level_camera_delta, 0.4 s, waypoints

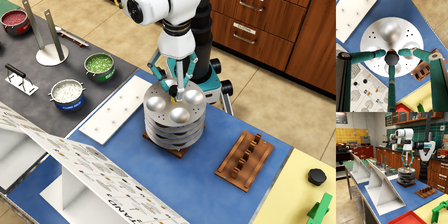R 18 690 609, 0 100 0, 94 0 -33, 32, tips 0 -22 199, 20 11 199, -20 11 199. Base. Camera 879, 0 79 62, 100 0 0

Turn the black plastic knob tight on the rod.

R499500500500478500507t500497501i503502500m497502500 B500500500
